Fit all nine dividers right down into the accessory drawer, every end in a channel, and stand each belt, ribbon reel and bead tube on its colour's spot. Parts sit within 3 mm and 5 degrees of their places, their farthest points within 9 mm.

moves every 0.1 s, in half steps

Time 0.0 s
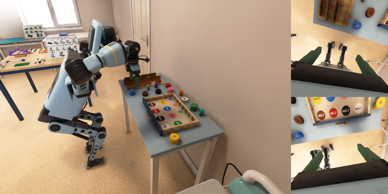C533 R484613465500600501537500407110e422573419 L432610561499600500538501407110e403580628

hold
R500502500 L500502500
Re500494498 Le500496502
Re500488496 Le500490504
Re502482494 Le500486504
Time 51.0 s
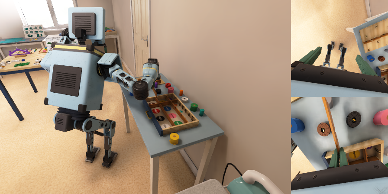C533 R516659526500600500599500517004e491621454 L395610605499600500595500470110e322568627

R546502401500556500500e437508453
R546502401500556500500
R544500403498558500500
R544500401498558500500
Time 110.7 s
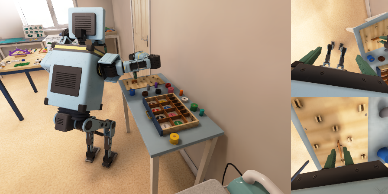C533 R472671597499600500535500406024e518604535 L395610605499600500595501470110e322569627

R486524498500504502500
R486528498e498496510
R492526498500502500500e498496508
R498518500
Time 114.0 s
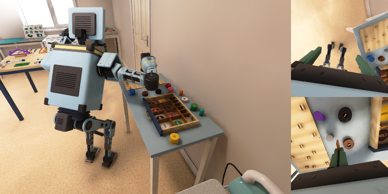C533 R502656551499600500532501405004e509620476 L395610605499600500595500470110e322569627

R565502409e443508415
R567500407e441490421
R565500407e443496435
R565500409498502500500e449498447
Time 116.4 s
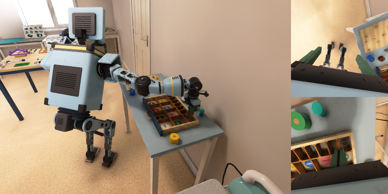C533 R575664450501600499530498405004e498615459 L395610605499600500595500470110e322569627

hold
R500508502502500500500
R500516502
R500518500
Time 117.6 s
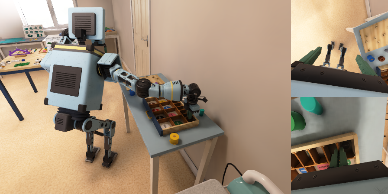C533 R575675450501600499530499405004e498620460 L395610605499600500595500470110e322569627

R502524502
R502516502
R502512502
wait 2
R502508502
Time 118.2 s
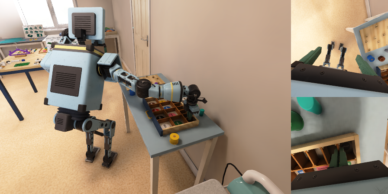C533 R575677450501600499530499405004e498621460 L394610605500600500595500470110e322569627

R502502502502500500511
hold
hold
hold
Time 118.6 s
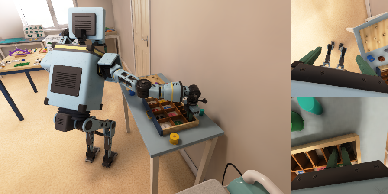C533 R575677451501600500530499405015e498621460 L395610605499600500595501470110e322569627

R500494500
R500482498
R500464500
R498442506
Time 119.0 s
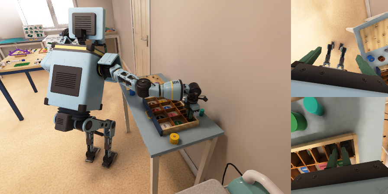C533 R575672451501600500530500405015e498619460 L395610605499600500595501470110e322569627

R496430518500498500540
R491442550498498500540
R487462582498496500540
R486480602500496500540
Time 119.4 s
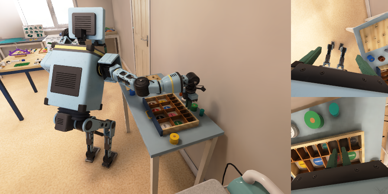C533 R573661464502600499533499405021e496616458 L395610605499600500595501470110e322569627

R484492608500496500540e502502500
R484498610500494502540e504498506
R484500610502494502528
R484500612502496500500
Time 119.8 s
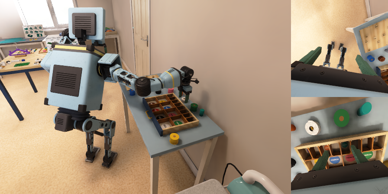C533 R569660488501600500536499407071e497617459 L395610605499600500595501470110e322569627

R484500612500496500500
R484500612500494500500
R484498612
R484498610502496500500
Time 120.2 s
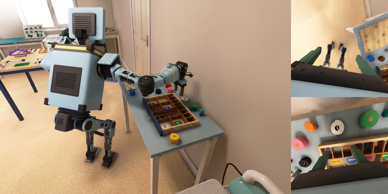C533 R565660512501600500539499408071e502617465 L395610605499600500595501470110e322569627

R484498610502494500500e535488545
R484500610500494502500e535480549
R484500610500496500500
R484500610500496500500
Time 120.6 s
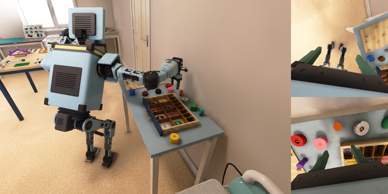C533 R561660536501600500542499409071e510614476 L395610605499600500595501470110e322569627

R484498612502494500500
R484500610502494500500
R486500610500496500500
R486506610500496500500
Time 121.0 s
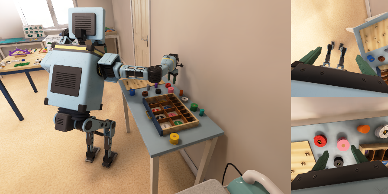C533 R558661557501600500545500411071e516611492 L395610605499600500595501470110e322569627

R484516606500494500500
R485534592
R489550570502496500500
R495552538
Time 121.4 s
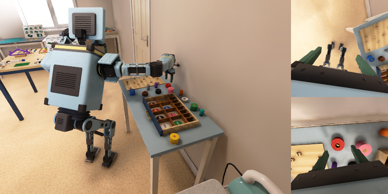C533 R555668577501600500548500412071e520608508 L395610605499600500595501470110e322569627

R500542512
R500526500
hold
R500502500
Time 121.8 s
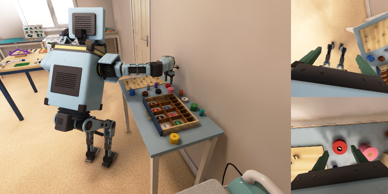C533 R555674579501600500548500412071e520609509 L395610605499600500595501470110e322569627

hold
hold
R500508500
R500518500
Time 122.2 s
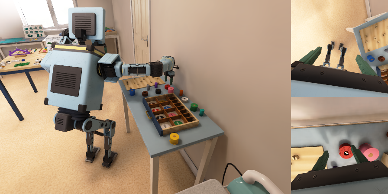C533 R555675579501600501548500412071e520609510 L395610605499600500595500470110e322569627

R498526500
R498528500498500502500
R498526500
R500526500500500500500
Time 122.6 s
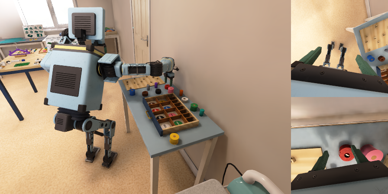C533 R554678579501600499548499412071e520609511 L394610605500600500595500470110e322569627

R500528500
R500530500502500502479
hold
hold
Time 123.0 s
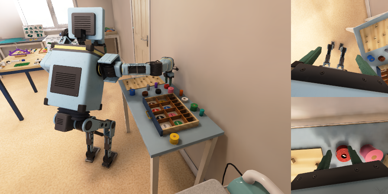C533 R554678579502600498548497412051e520609512 L394610605500600500595500470110e322569627

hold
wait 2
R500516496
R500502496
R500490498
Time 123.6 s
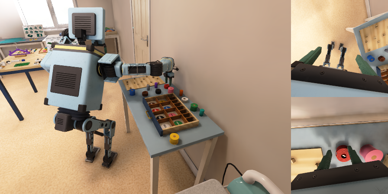C533 R554678579501600498548498413050e520609511 L394610605499600500595500470110e322569627

R500480498504500502520
R496478494
R492486490
R488492484
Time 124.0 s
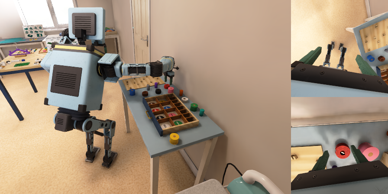C533 R554675578500600500548500412070e520609508 L395610605499600500595500470110e322569627

R486496482
R488498484
R490500488
hold
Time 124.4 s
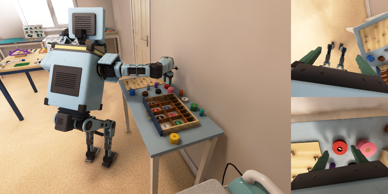C533 R551674574500600500548500412070e519610504 L395610605499600500595500470110e322569627

R498500498
hold
hold
R500508500
R500518500
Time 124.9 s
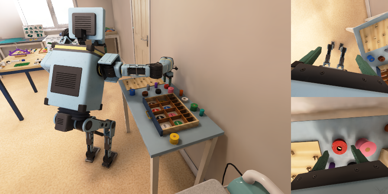C533 R551674574500600500548500413070e519610504 L395610605499600500595500470110e322569627

R500526500
R500528500
R500526500
R500520500
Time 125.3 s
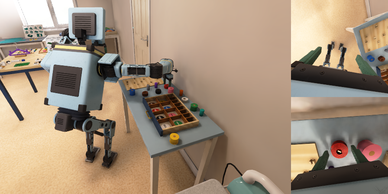C533 R551680574500600500548500412070e519610504 L395610605499600500595501470110e322569627

R500512500502500500500
R500506500
hold
hold
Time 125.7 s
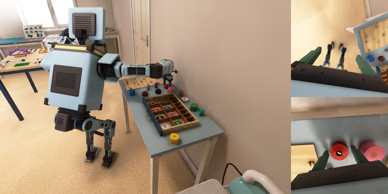C533 R551682574500600501548501412070e519610504 L395610605499600500595501470110e322569627

R500500500500500500480
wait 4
R500500500500500500496
hold
hold
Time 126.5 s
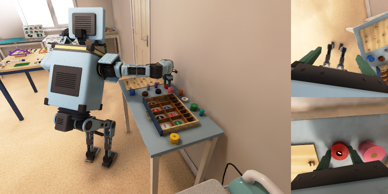C533 R551682574500600501548501412054e519610504 L395610605499600500595501470110e322569627

R500486500
R500466500
R500438500
R498418496
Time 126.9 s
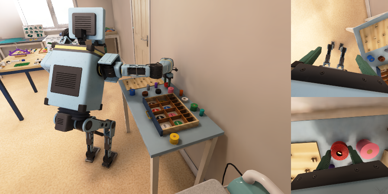C533 R551677574500600501548501413054e519610503 L395610605499600500595501470110e322569627

R492420476498496500500
R483434450498492500500
R475456426500486500500
R471474408500484500500
